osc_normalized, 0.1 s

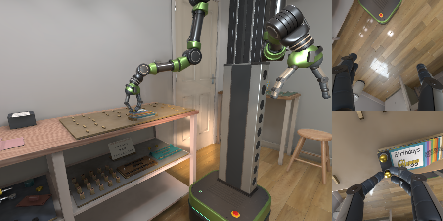R 526 -355 86, 0 0 -100, -99 14 0, 13, tips 0 -16 146, 12 13 147, -12 14 146. L 321 392 213, 0 0 -100, -58 82 0, 126, tips 0 75 145, 12 -74 147, -12 -74 147. Base. Camera 1018 529 295, -63 -75 -22, -76 65 -3

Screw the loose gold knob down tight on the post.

[-0.001, 0.005, 0.007, 0.003, 0.004, 0.054, 0.79, 0.000, 0.000, 0.000, 0.000, 0.010, 0.000, 0.000, 0.010, 0.006, 0.000, 0.000, 0.000, 0.000, 0.000, 0.000, -1.00, 0.000, 0.000, 0.000, 0.000, 0.000, 0.000, 0.000, 0.000, 0.000, 0.000, 0.000, 0.000]
